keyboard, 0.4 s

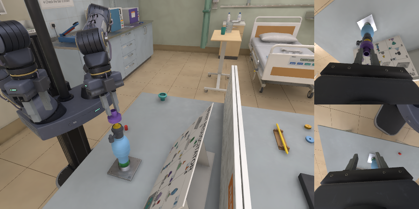R -366 300 452, 0 100 0, 4 0 100, 53. L -163 331 499, 14 98 -15, 75 -1 66, 21. Base. Camera 625, -2 53 85, 100 3 0

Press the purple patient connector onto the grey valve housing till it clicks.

L> d1 f2 w1 x21
